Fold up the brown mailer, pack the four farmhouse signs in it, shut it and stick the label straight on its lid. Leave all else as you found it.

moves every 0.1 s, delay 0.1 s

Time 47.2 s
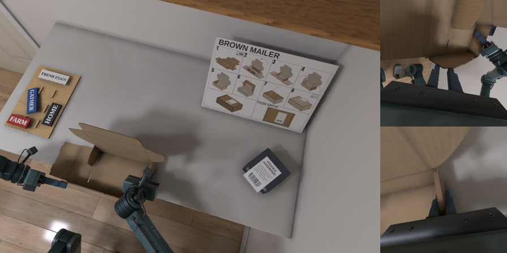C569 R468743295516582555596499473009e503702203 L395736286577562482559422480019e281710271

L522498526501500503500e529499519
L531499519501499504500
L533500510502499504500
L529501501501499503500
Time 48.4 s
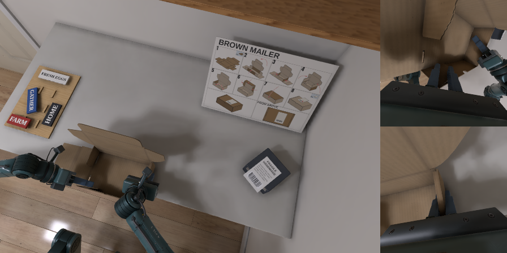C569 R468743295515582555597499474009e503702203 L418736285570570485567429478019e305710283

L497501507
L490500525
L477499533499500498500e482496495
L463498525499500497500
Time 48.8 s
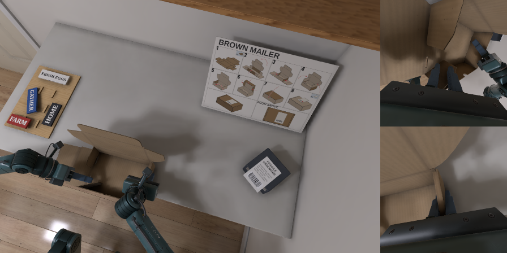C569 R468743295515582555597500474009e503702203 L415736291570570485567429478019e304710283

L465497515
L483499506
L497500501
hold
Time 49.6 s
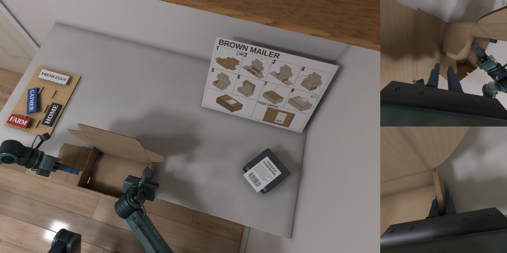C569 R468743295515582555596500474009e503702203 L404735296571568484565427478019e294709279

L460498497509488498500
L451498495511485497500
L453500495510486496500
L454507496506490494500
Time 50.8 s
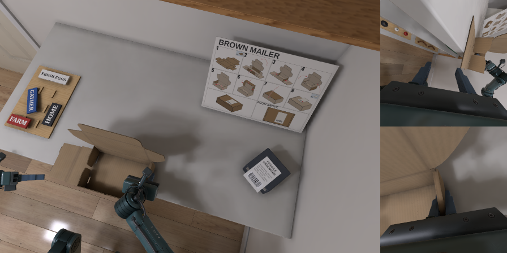C569 R468743295516582555596499474009e503702203 L364757296586550514551415486059e259699248

L523501509500500502500
L520484508501500505500
L511474504503501509500
L505469502504500513500
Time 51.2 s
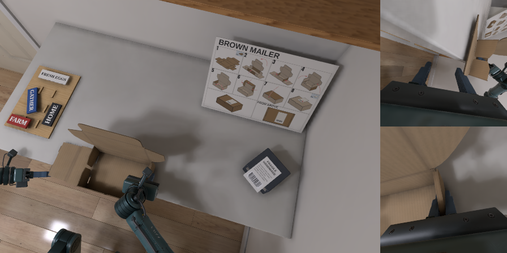C569 R468743295516582555596499473009e503702203 L373755299583554514555418484059e264704255

L506468501504500515500
L510469501504500515500
L514471501504500515500
L517473503504499516500
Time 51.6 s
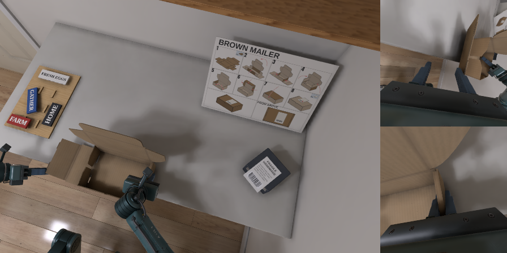C569 R468743295516582555596499473009e503702203 L375742299570569518571433479059e266700259

L520475505504499517500
L522477508504500517500
L525480510505500517500
R494503500501498502505 L527483512504500516500
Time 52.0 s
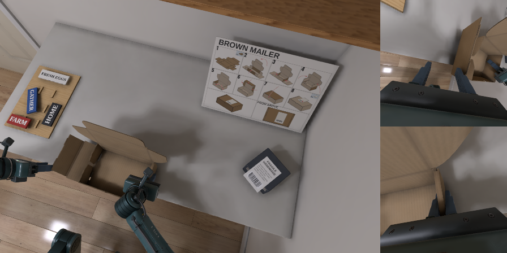C569 R469743295518582554595498470009e503702203 L383730301551583523585454476059e279699273

R495503500 L528486512504500515500e551483528
L528486510504500515500
L528488509504500514500
L527491507503500512500
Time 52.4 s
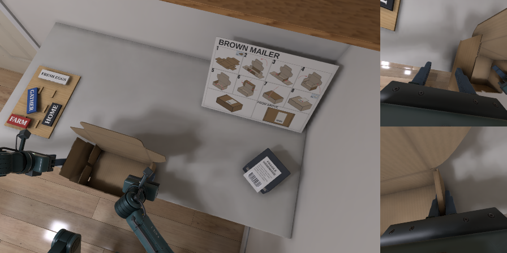C569 R469743295517582555596499472009e503701203 L395724306531591529593476473059e301692285

L526492506503500510500
L526495505502500509500
L526498503502500508500
L525503501502500507500
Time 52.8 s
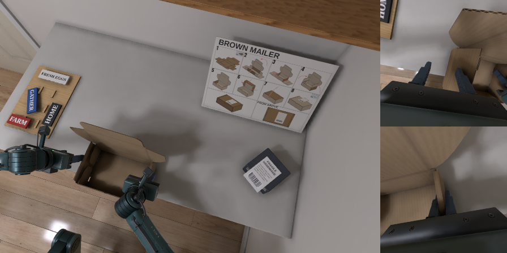C569 R468743295516582555596499472009e503701203 L406721308517593532596492473059e321686289

L523511502502500505500
L518518503503500503500
L512525503504499501500
L506529503505499499500e502511501
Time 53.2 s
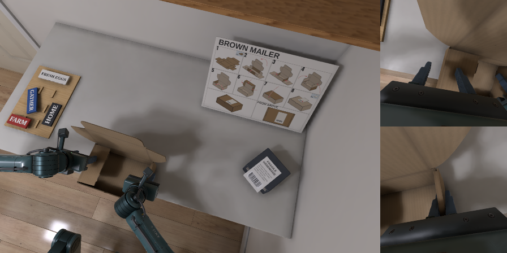C569 R469743295517582554596499471009e503701203 L415726309510593536596500473059e334686289

L500529504508500498500e494511501
Re501501498 L498529505511500497500e492513501
L498530505514500496500
L498524503512500497500
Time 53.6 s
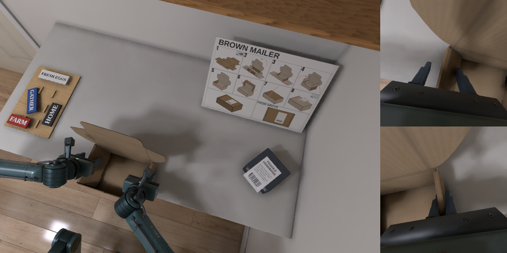C569 R468743295516582555596499472009e503702203 L416737310513587548596500473060e333691289

L498514501506500499500
hold
hold
L500501500500500500500
hold
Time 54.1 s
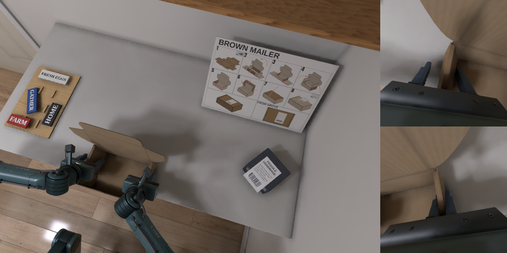C569 R468743295516582555596500473009e503701203 L416742311515582555596500473059e332694289

hold
L499501500500500500460
L499501500500500500460
L500500501500500501460
L499500501500500501460
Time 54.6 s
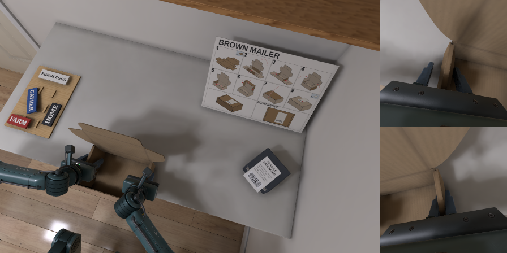C569 R468743295516582555596500473009e503701203 L416742310516582555596500473044e332694289

L498500502500499500467
hold
hold
hold
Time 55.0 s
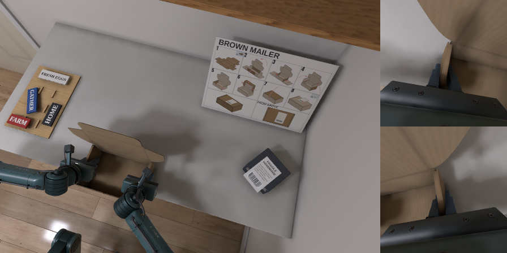C569 R468743295516582555596500473009e503701203 L415742311517582555596498473011e331694289

L500502501500500502500
L501505500500501501500
L501507500500501500497
L501509500
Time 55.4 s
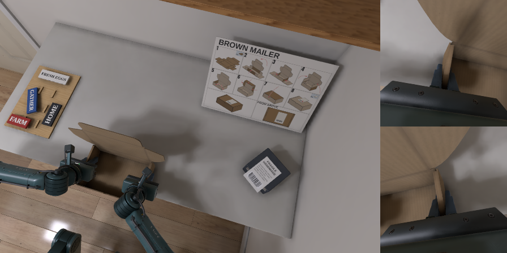C569 R468743295516582555596500473009e503701203 L415742311516582555596500472009e331694289

L501510500
hold
hold
hold
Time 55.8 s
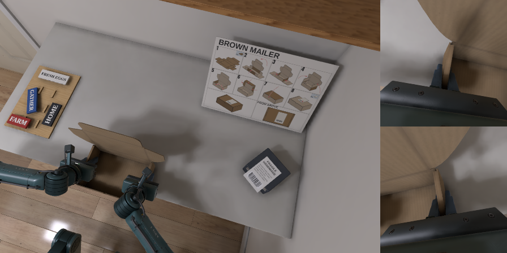C569 R468743295516582555596500473009e503701203 L415742311517582555596500472009e331695289

hold
L501511500500501500505
L501512500
L501510501500500500500
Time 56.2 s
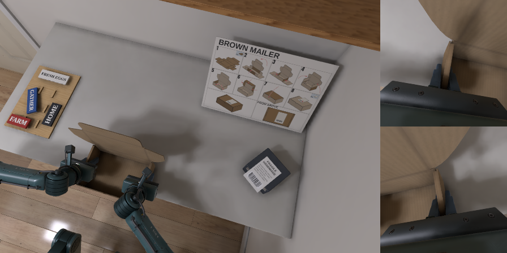C569 R468743295516582555596500473009e503701203 L416743310517582555596500471014e331695289

hold
hold
hold
L500504502
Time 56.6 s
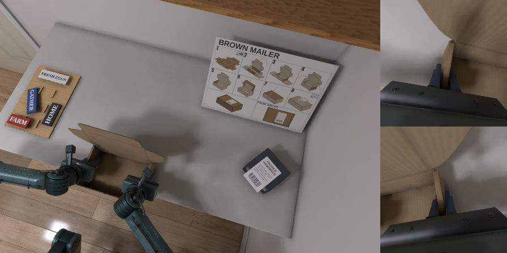C569 R468743295516582555596500473009e503701203 L416743310517582554596500471014e331695289

L500500502501500500497
L500499502
hold
hold
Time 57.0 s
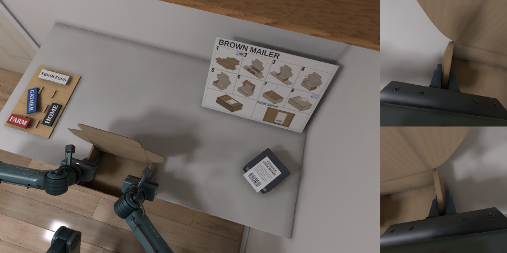C569 R468743295516582555596500472009e503701203 L415742311517582555596500471011e331695289

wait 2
B501501499
B504505496
B508512490
B511518485
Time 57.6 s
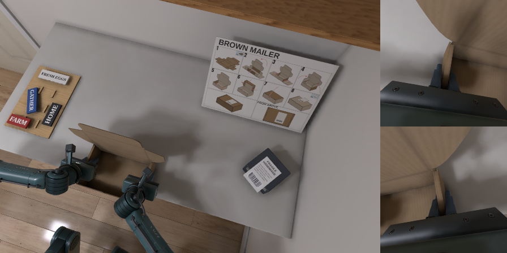C569 R468743295516582555596500472009e503701203 L416742312517582555595500470011e331695290

B514523481
B517527478
B520531474
B522533472
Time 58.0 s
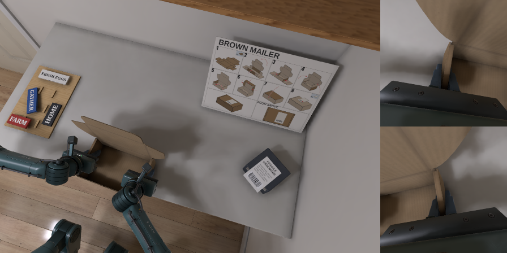C569 R467743300520582554594500466009e497701205 L416742319521582553593500464011e331695301

B522534471
B522535471
B522534472
B520531474
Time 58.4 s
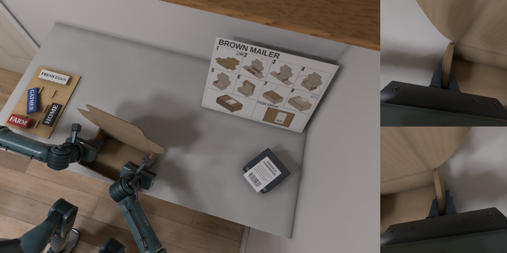C569 R467743306524582552591500458009e489701209 L418742329525582551590500456011e331695319

B518528476
B515524479
B513519484
B509514489
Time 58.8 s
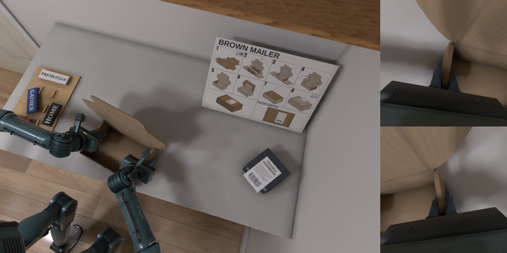C569 R467743310528582550588500452009e482701212 L420742337529582549587500450011e333695334

B505508493
hold
hold
R501500500500500500500 L500496499500500500540
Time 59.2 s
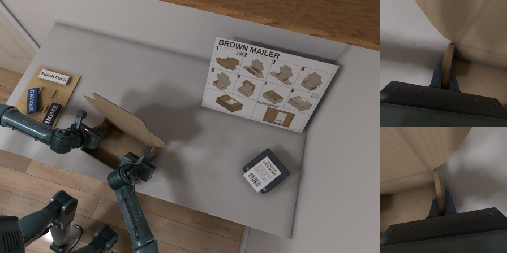C569 R468743312529582550587500450009e480701214 L421742340530582549586500449011e333695339

L498489496500500500540
L494470489500500500540
L488454483500502501535
L478458487499511505500
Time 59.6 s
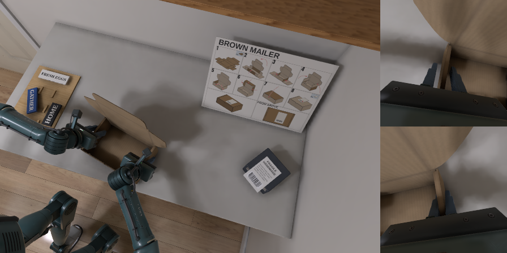C569 R468743312529582550587500451009e480701214 L419733336530582548586500448036e333692339

R498500500 L469472495498522509500
R494500500 L464485504497529512500e456486507
R489500499500501500500 L462493508497533514500
R487501498 L462497510497534514500
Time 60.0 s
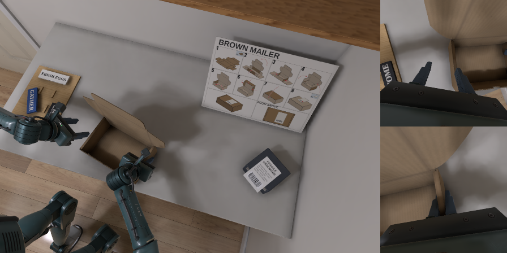C569 R466743311529582549587500450009e480701214 L405723335532588536563509423057e320685342

R487501498500501500500 L461498510497534514500
R487501498500501500500 L461498510497534515500
R487501499500501500500 L460497511497534515500
R487501499500501500500 L460497511497533514500
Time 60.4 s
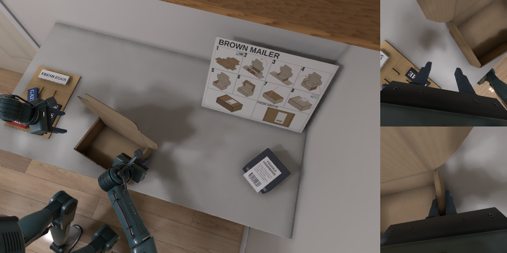C569 R461743311530582549586499449009e479702216 L388721339525595516514513402057e302684342

R487501499500501500500 L459497511497534514500
R488501498500501500500 L459497513497534515500
R487501498500501500500 L459497519497532515500
R487501499501501500500 L467500535498522511500e493497498
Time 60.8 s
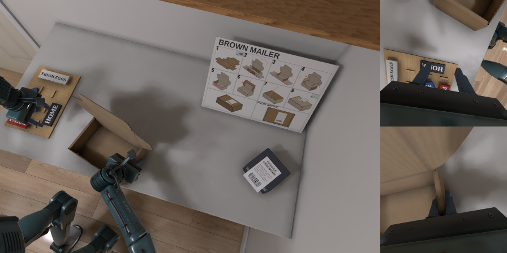C569 R455743310530582548585499447009e478703219 L370720345509600503463506407057e292683340

R487501499500501500500 L477504550498510507500e500498500
R488501499500501500500 L487507560499499504500e508499502
R488501499500501500500 L493508563500492502500
R488501499501501500500 L497508563501490500500
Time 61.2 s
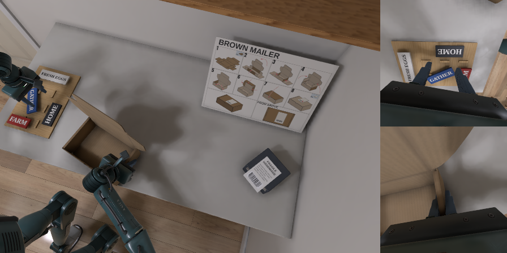C569 R450743309531582548584500446009e478703221 L361721367500600499453499412057e292683340

R487501499501501500500 L497509562501490500500
R489501499500501500500 L497508556502491500500
R491501499 L498506550502491500500
R492501499500501500500 L499505541501493501500
